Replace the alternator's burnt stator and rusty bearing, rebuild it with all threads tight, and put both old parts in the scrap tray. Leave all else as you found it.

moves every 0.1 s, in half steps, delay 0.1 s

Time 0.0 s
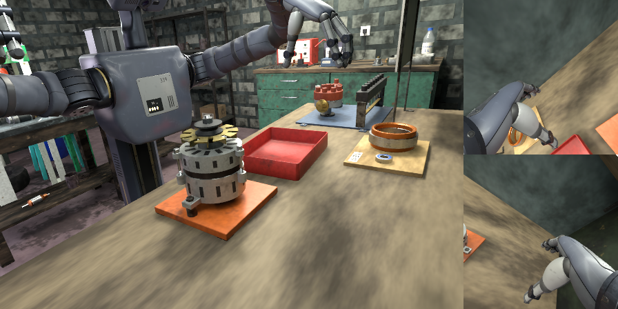C522 R431496340500600500575500434096t515488623i521606624m504606625r487607622l472604602e361508367 L539514402500600500425500566096t515512623i521394624m504394625r487393622l472396602e539500490

hold
R500494500 L500494500
R500480500e502480499 L500480500e500480500
R501464502e498464501 L500464500e500464500
R499458503e498458501 L499456503e501458502
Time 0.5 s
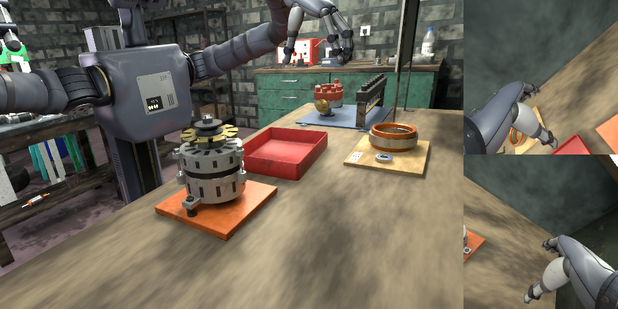C522 R431493339500600500575500434096t515488623i521606624m504606625r487607622l472604602e362506366 L539511402500600500425500566096t515512623i521394624m504394625r487393622l472396602e539498490

R499464503e498462501 L499464503e503462501
R500476500e498474501 L500476500e502476499
Le500492500
hold
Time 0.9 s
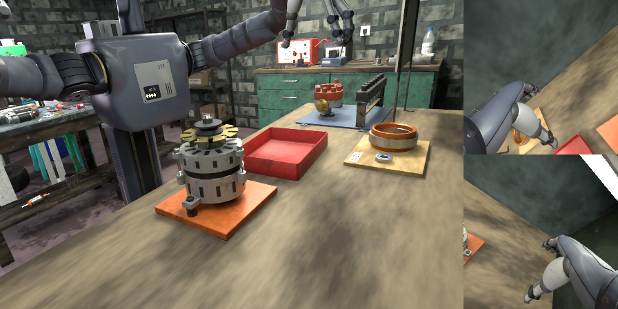C522 R431487340500600500575500434096t515488623i521606624m504606625r487607622l472604602e361498367 L539504402500600500425500566096t515512623i521394624m504394625r487393622l472396602e539490490

hold
hold
hold
B499500496
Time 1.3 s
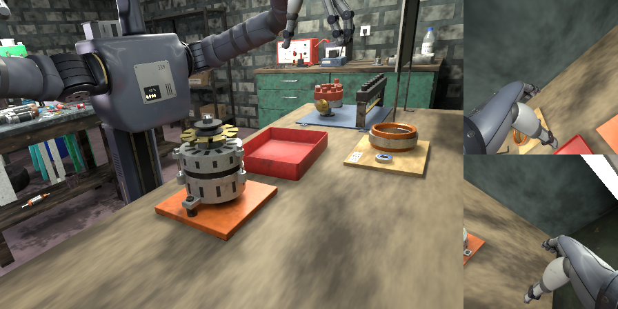C522 R431487340500600500575500434096t515488623i521606624m504606625r487607622l472604602e361498367 L539504402500600500425500566096t515512623i521394624m504394625r487393622l472396602e539490490

B495500483
B490500465
R492498501 B486501451
R488498502 L489496500 B485501448
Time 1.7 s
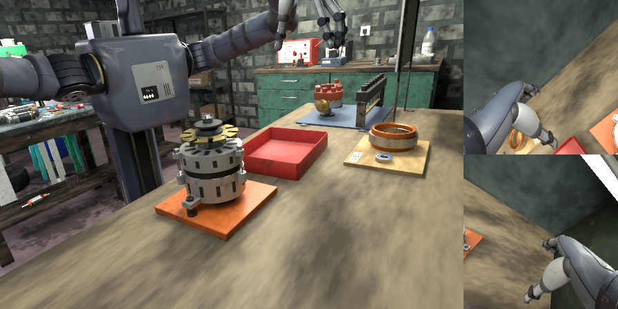C522 R419487341500600500570500429096t515488623i521606624m504606625r487607622l472604602e353498371 L531505396500600500430499571096t515512623i521394624m504394625r487393622l472396602e537490485

B487501457
L504500501 B492500475
R513500500
L513504502
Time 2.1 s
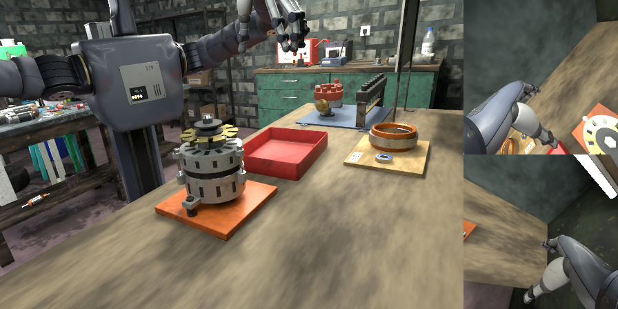C522 R397487346501600500562499421096t515488623i521606624m504606625r487607622l472604602e334498384 L514504387501600500438500579096t515512623i521394624m504394625r487393622l472396602e530490473

hold
hold
hold
hold
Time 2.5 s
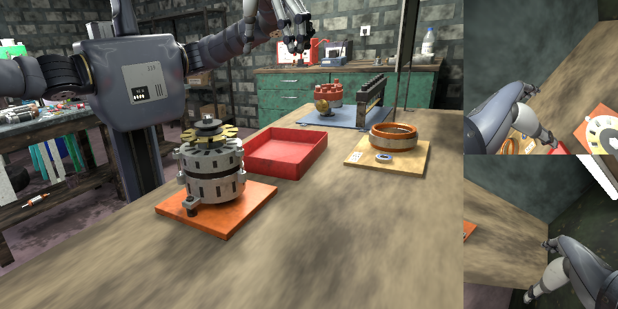C522 R399487345500600500562500422096t515488623i521606624m504606625r487607622l472604602e335498384 L516504388500600500438500578096t515512623i521394624m504394625r487393622l472396602e531490474

hold
hold
hold
hold
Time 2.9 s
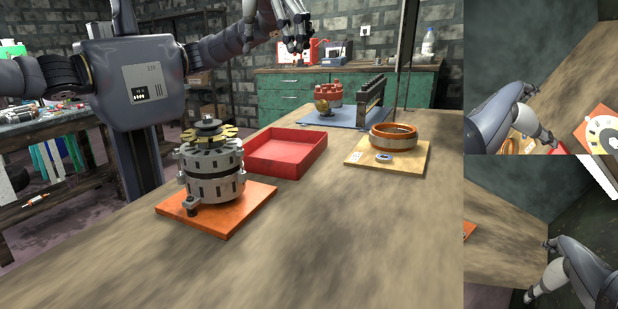C522 R399487345500600500562500422096t515488623i521606624m504606625r487607622l472604602e334498384 L516504388500600500438500578096t515512623i521394624m504394625r487393622l472396602e531490474

hold
Li498500500m500512501r500507501l500501501
Li496500500m500543488r500533498l502518507
Li495500500m501558464r502561474l505549500
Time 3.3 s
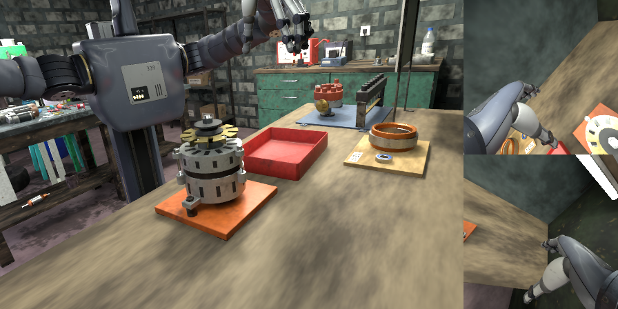C522 R399487345500600500562500422096t515488623i521606624m504606625r487607622l472604602e334498384 L516504388500600500438500578096t515512623i520394624m504403626r488399622l472397603e531490474

Lm502542455r502553453l507562474
Li498500500m502518467r504528453l505542452
Lr502506474l503514463
Lm500502493r500501492l500498483
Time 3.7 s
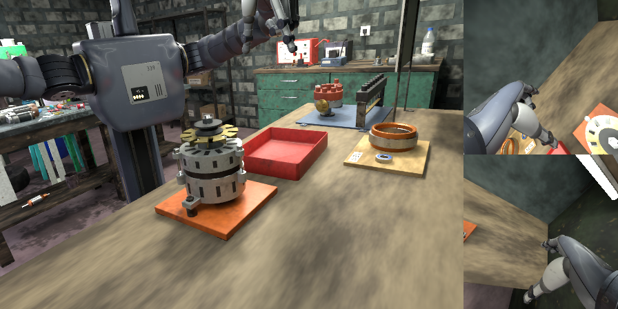C522 R399487345500600500562500422096t515488623i521606624m504606625r487607622l472604602e334498384 L515504388500600500438500578072t515512623i516395624m506456580r490460574l479463570e531490474

Lm500500496r500500495l500499494
L496506506495498504500t500493501i500507501m500500497
L486516516486494514500t500488501i500511501
L479526525476490521500t500487501i500512501
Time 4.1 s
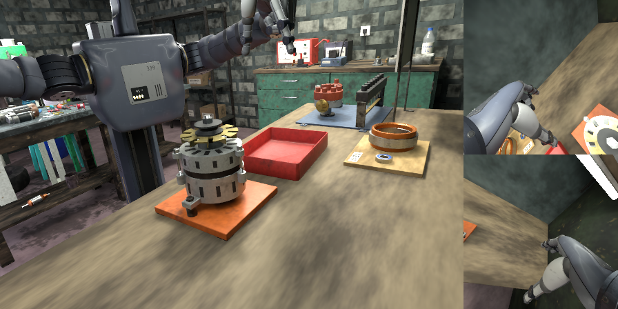C522 R398487345500600500562500422096t515488623i521606624m504606625r487607622l472604602e334498384 L514505388498600497437501578065t515508624i515400625m506457575r490460567l478461560e532491475

L479532529475490524500t500494501i500506501
L479534529475490524500t501477500i501524500m500500498r500499498l501499498
L475534526475490524500t500496500i500503500m500499500r500499500l501499500
L475534526475490524500t501480498i501519498m500500499r500500498l500500499
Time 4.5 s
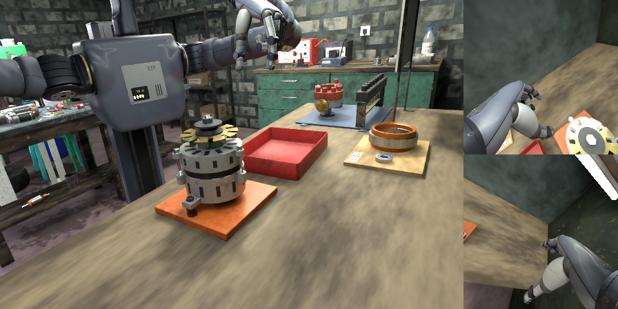C522 R399487345500600500562500422096t515488623i521606624m504606625r487607622l472604602e334498384 L509512394481596477431504572035t516489625i516420626m506457573r490460565l479461559e539501483

L477534525475488524500t499507499i499491499m500500501r500500501l500500501
L478536527475488524500
L476536528473490525500e517550547
L475536526473490525500
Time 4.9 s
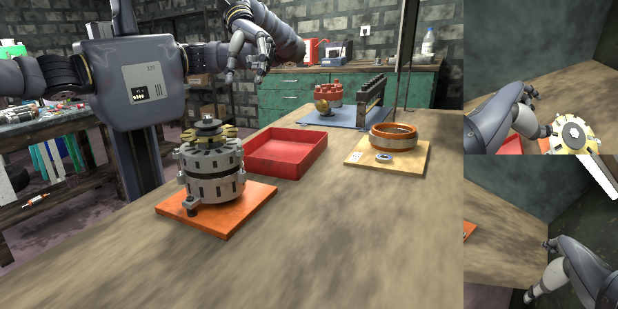C522 R399487345500600500562500422096t515488623i521606624m504606625r487607622l472604602e334498384 L503519398468584456424505565042t515492624i515413625m506457574r490460566l479461559e545513492

L477538523475490524500
L477538523475490524500t500501500
L475538526474490522500
L475536526474490522500
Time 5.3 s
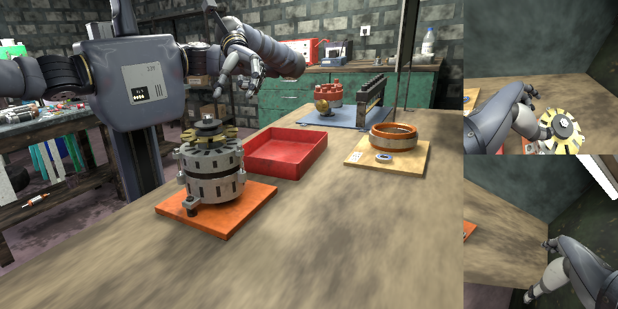C522 R399487345500600500562500422096t515488623i521606624m504606625r487607622l472604602e335498384 L497527403459567438418503558046t515495624i515411625m506457574r490460566l479461560e547525502

L477534523476490521500
L483526517483492517500
L492512507
L498502501499500503500
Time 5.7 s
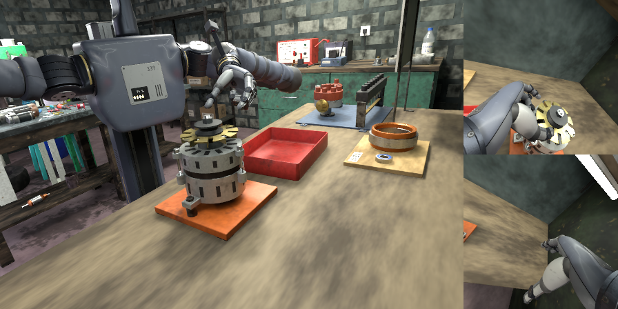C522 R399487345500600500562500422096t515488623i521606624m504606625r487607622l472604602e335498384 L493533407455550426415500552046t515495624i515411625m506457574r490460566l479461560e546538509

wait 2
L500500500
R503500501
R507500502503502497500
R512500504504502494500
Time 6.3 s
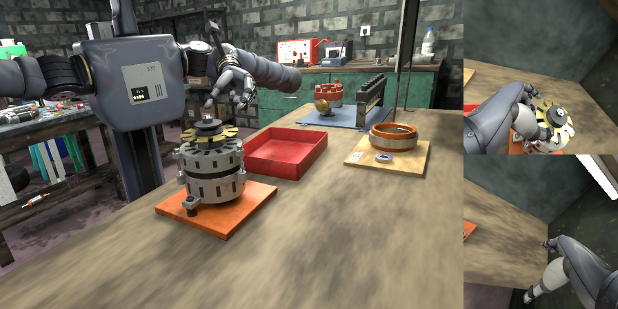C522 R399487345500600500562500422096t515488623i521606624m504606625r487607622l472604602e335498384 L493533407455550426415500552046t515495624i515411625m506457574r490460566l479461560e545538509

R515500507505502492500
R520502510509504490500
R526502512510504488500
R531500514514504484500
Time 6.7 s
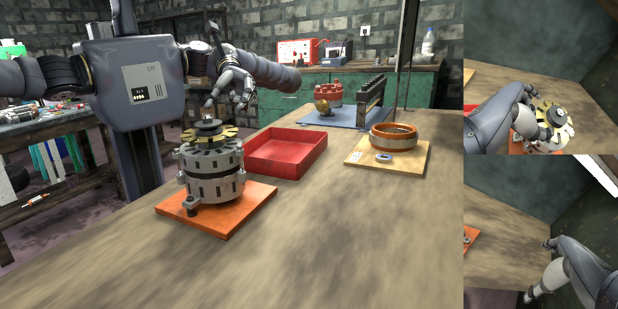C522 R402487347506600505560500420096t515488623i521606624m504606625r487607622l472604602e335498383 L493533407455550426415500552046t515495624i515411625m506457574r490460566l479461560e545538509

R534500518515506484500e502496499
R539500520519508482500e502494499
R542498523523508481500
R546498526527508480500
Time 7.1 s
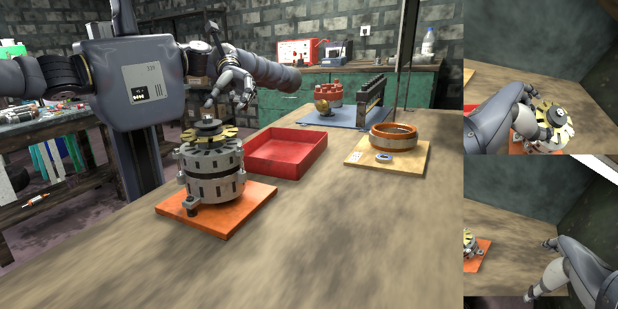C522 R410487351518597516557503418096t515488623i521606624m504606625r487607622l472604602e336498383 L493532407455550426415500552046t515495624i515411625m506457574r490460566l479461560e545538509

R547496530529510479500
R550494533532512478500
R551492535537512478500e506496498
R552492537541514479500
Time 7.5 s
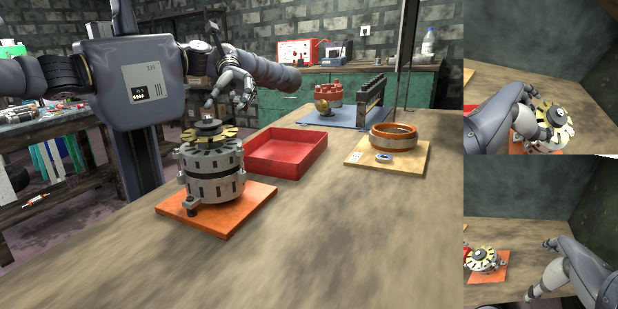C522 R422486358535587534552513415096t515488623i521606624m504606625r487607622l472604602e338498381 L493533407455550426415500552046t515495624i515411625m506457574r490460566l479461560e545538509

R553488540546516479500
R554486542553516481500
R552484543557516482500
R549482542560518485500e506496498
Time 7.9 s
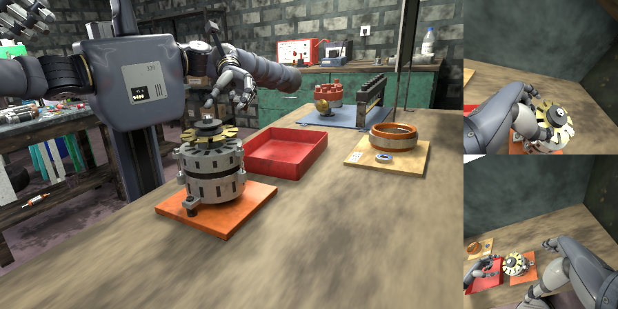C522 R434482368552564556546535418096t515488623i521606624m504606625r487607622l472604602e341498380 L493533407455550426415500552046t515495624i515411625m506457574r490460566l479461560e545538509

R547478542564518488500
R545474543569518490500
R547474541575518494500
R543474538580518499500
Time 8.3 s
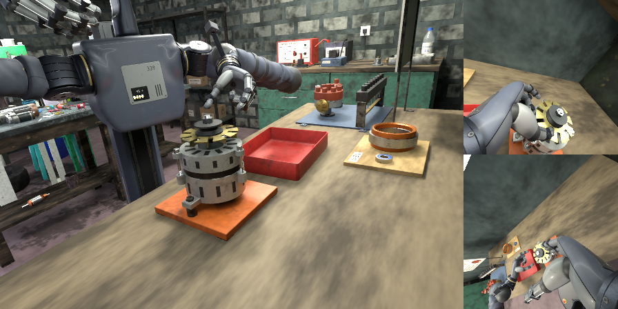C522 R445476378565527571541567437096t515488623i521606624m504606625r487607622l472604602e343497379 L493533407455550426415500552046t515495624i515411625m506457574r490460566l479461560e545538509

R540474534584516504500
R539472531586516509500e516500492
R537474527590514512500e513496495
R536476523592512518500
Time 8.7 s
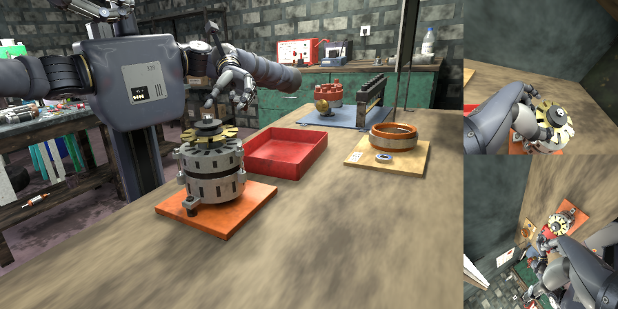C522 R455469385574485565533593485096t515488623i521606624m504606625r487607622l472604602e347498377 L493532407455550426415500552046t515495624i515411625m506457574r490460566l479461560e545538509

R535478519595510523500
R533480516598508529500
R533484514599506532500
R531486510600504536500
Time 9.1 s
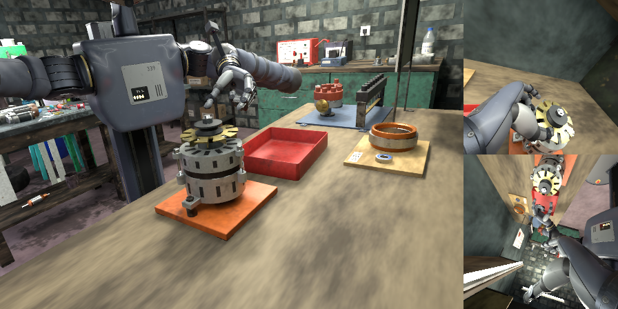C522 R463463389584460537518585550096t515488623i521606624m504606625r487607622l472604602e350498376 L493533407455550426415500552046t515495624i515411625m506457574r490460566l479461560e545538509

R531490508605500537500
R533492503610498539500
R540492494617496541500
R549496478628498541500
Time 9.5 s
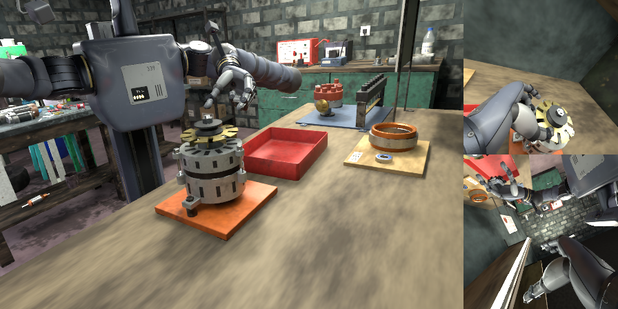C522 R470460389595470507502526597096t515488623i521606624m504606625r487607622l472604602e354499374 L493533407455550426415500552046t515495624i515411625m506457574r490460566l479461560e545538509

R557506458636504542500e521508493
R562524442636508542500e519510493
R560546436632512542500e521514493
R558568437626514542500e521516493
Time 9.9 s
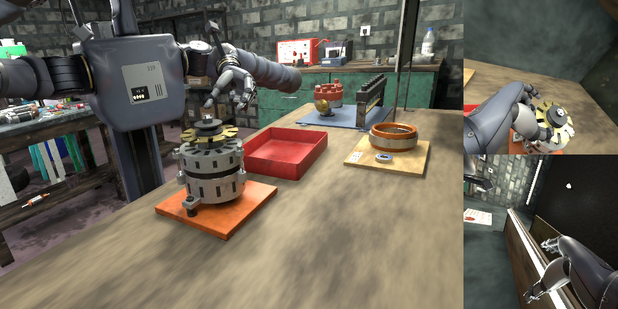C522 R483463380599505491510433574096t515488623i521606624m504606625r487607622l472604602e359501372 L493533407455550426415500552046t515495624i515411625m506457574r490460566l479461560e545538509

R558582447617516543500
R559586462607518544500
R558580479594520543500
R557570494579522542500
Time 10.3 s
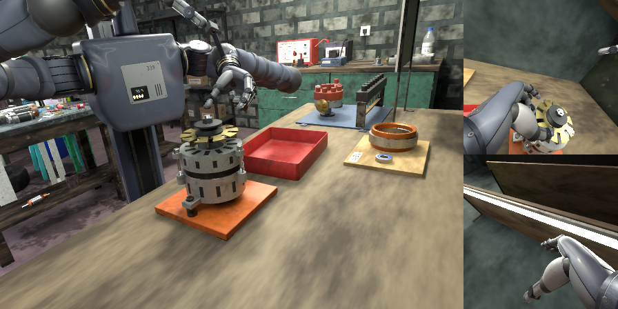C522 R495482369591542503542410493096t515488623i521606624m504606625r487607622l472604602e365503371 L493533407455550426415500552046t515495624i515411625m506457574r490460566l479461560e545538509

R553562506564524543500e555470499
R546554515554526542500e557454505
R537548521545528543500e558452509
R528546526539530543500e560452512
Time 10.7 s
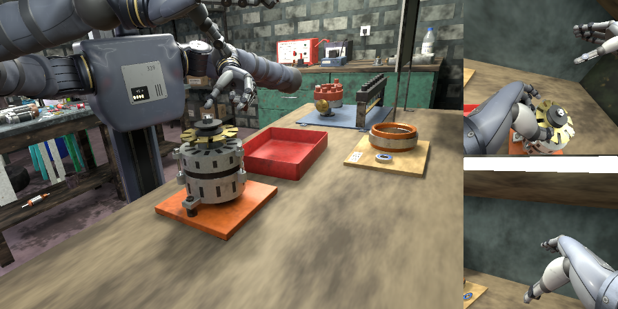C522 R506497371575564517561444443096t515488623i521606624m504606625r487607622l472604602e377497371 L493533407455550426415500552046t515495624i515411625m506457574r490460566l479461560e545538509

R518544526534532541500e555452516
R506542528529534540500e554456519
R495538527525534540500e551456522
R489534527520536537500e547454525
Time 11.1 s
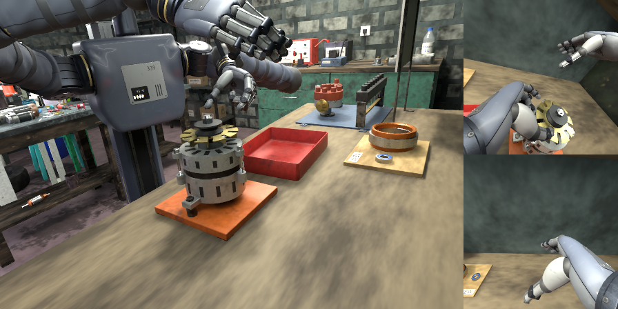C522 R510508377557579521555482419096t515488623i521606624m504606625r487607622l472604602e390487374 L493533407455550426415500552046t515495624i515411625m506457574r490460566l479461560e545538509

R482528526515536535500e544454529
R475524526510534535500
R472520523508534533500
R470514522505534532500
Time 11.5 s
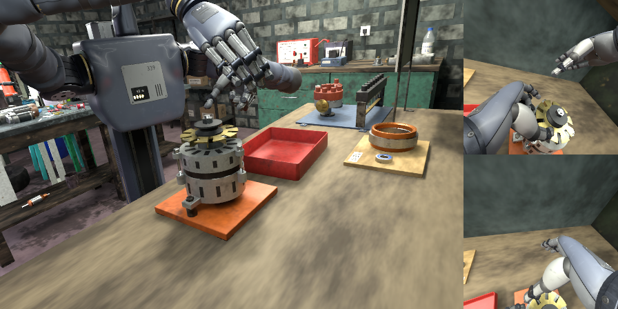C522 R505515382539590519533506406096t515488623i521606624m504606625r487607622l472604602e399478380 L493533407455550426415500552046t515495624i515411625m506457574r490460566l479461560e545538509

R467510520502532529500e532466531
R464504519499530526500
R464500519496528525500
R468496518496526523500
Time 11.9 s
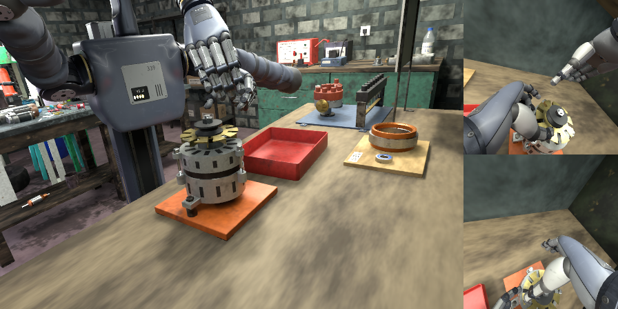C522 R497517387523596513506512401096t515488623i521606624m504606625r487607622l472604602e406471386 L493533407455550426415500552046t515495624i515411625m506457574r490460566l479461560e545538509

R471496515494526519500
R471494515493522517500
R473492514495518515500
R477492513496516512500e514482522
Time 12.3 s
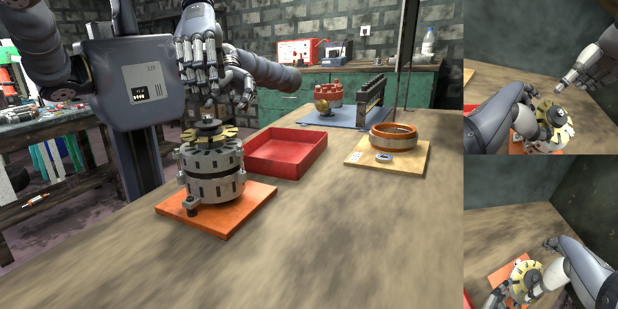C522 R490516390510599506486507401096t515488623i521606624m504606625r487607622l472604602e411467391 L493533407455550426415500552046t515495624i515411625m506457574r490460566l479461560e545538509

R482494509496514512500
R486494507495512510500
R488494507496510508500
R491496505498506505500
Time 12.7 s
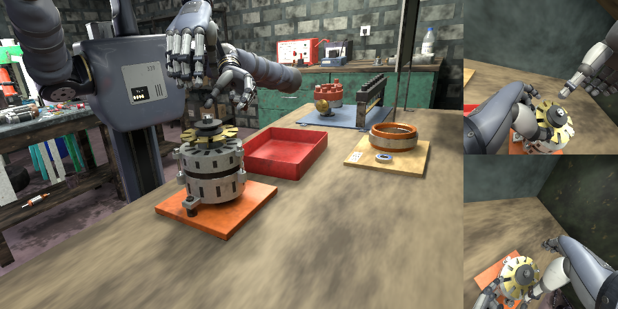C522 R486515392502600501474502403096t515488623i521606624m504606625r487607622l472604602e413464395 L493533407455550426415500552046t515495624i515411625m506457574r490460566l479461560e545538509

R494498502
hold
hold
hold
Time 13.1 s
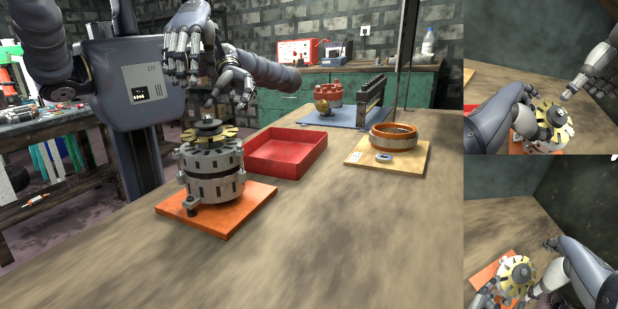C522 R484514392500600500472500404096t515488623i521606624m504606625r487607622l472604602e414463396 L493533407455550426415500552046t515495624i515411625m506457574r490460566l479461560e545538509

hold
Ri501500500r500492501l500499501
Ri502500500m501500500r500462496l502480507
Ri502500500m502500500r502438471l505448498
Rm502500500r502448450l507439471
Rr503476452l505461452
